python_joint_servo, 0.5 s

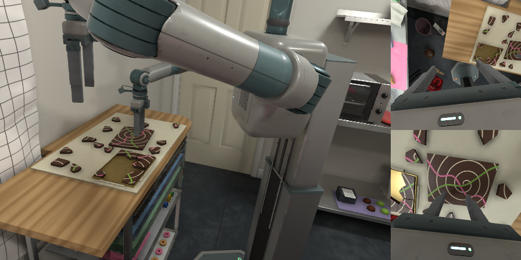R joints 44 71 -62 117 70 -82 59, 462 -429 60, 0 0 -100, -26 -97 0, 63. L joints 109 28 -88 97 108 -98 71, 585 104 413, 0 0 -100, 0 -100 0, 128. Torso joints 803. Base. Camera 421 842 634, -17 -90 -40, -99 14 10
right.servo_j([0.766, 1.239, -1.081, 2.040, 1.228, -1.429, 1.023])
right.gripper.move(0.063)
left.servo_j([1.899, 0.482, -1.542, 1.696, 1.883, -1.711, 1.241])
left.gripper.move(0.128)
torso.move(0.803)
base.move(0.000, 0.000, 0.000)

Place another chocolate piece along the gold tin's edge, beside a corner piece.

right.servo_j([0.682, 1.433, -1.064, 1.810, 1.365, -1.234, 0.541])
left.servo_j([1.898, 0.483, -1.542, 1.695, 1.882, -1.711, 1.239])
